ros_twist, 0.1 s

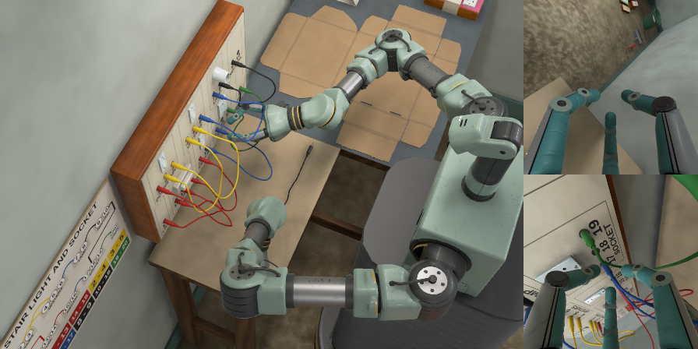R 613 -71 205, 85 42 -30, -52 69 -50, 35, tips 0 -26 146, 22 13 147, -22 13 146. L 438 286 50, -1 72 -69, 0 69 72, 36, tips 0 26 147, 23 -13 147, -22 -13 147. Base. Camera 155 766 1660, 20 -45 -87, -91 -41 0

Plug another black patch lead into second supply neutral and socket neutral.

right_twist: {linear: {x: -0.084, y: -0.048, z: 0.044}, angular: {x: -0.01, y: 0.12, z: 0.00}}
right_gripper: {position: 0.035}
right_thumb: {thumb_x: 0.000, thumb_y: 0.000, thumb_z: 0.000}
right_index: {index_x: 0.000, index_y: 0.000, index_z: 0.000}
right_middle: {middle_x: 0.000, middle_y: 0.000, middle_z: 0.000}
left_twist: {linear: {x: 0.000, y: 0.000, z: 0.000}, angular: {x: 0.00, y: 0.00, z: 0.00}}
left_gripper: {position: 0.036}
left_thumb: {thumb_x: 0.000, thumb_y: 0.000, thumb_z: 0.000}
left_index: {index_x: 0.000, index_y: 0.000, index_z: 0.000}
left_middle: {middle_x: 0.000, middle_y: 0.000, middle_z: 0.000}
cmd_vel: {linear: {x: 0.000, y: 0.000}, angular: {z: 0.00}}
